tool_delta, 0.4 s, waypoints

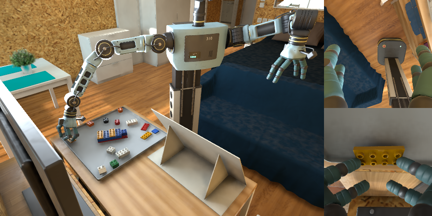R -525 701 844, -27 91 -31, 76 0 -65, 47, tips 19 -30 114, 19 33 116, -19 20 110, -19 -21 110. L 512 341 797, 0 100 0, -97 0 -23, 112, tips 19 66 131, 19 -66 131, -19 -66 131, -19 66 131. Base. Camera 733, -1 52 85, 100 2 0

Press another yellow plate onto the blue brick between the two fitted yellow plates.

R511530447478500451485t500510496i500483493m500497499r500505498 L500499500500500500500 B500500500
